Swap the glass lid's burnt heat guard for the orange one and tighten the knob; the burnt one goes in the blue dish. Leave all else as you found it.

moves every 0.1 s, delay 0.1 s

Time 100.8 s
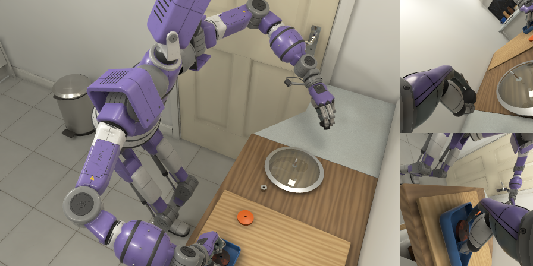C546 R516767379557582498504500600038t514510624i514582625m506544566r490541558e427705382 L614736495533584457487549586034t515478624i524429625m507430626r490457555e553680588

Ri501504500m500500506r500499505
Rt502499500r500500503
Rt503499500m500500503r500500502
Rt502502500i501499500
R500501500t502507500i501493500r500501500
R500490500t501512500i501487500m500500497r500500497
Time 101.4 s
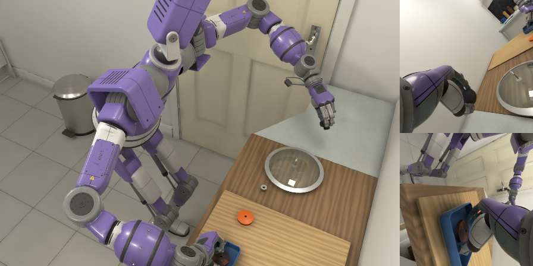C546 R516767379557582498504500600041t514508624i515586625m506544574r490540566e427705382 L614736495533584457487549586034t515478624i524429625m507430626r490457555e553680588

R500476501t501514499i501485499
R505468508500502500500t500497500i500504500m500500501r500500501
R511469518500503500500
R519480529500503499500i499510501
R525494539500502499500r500500501
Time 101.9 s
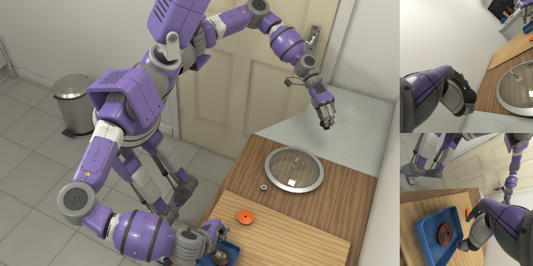C546 R519754384556583496507500600035t515513624i516582625m506544574r490540565e425699381 L614736495533584457487549586034t515478624i524429625m507430626r490457555e553680588

R529502545500502500500
R529503545500503500500
R528505544501503499500
R526507542501503499500
R519513531
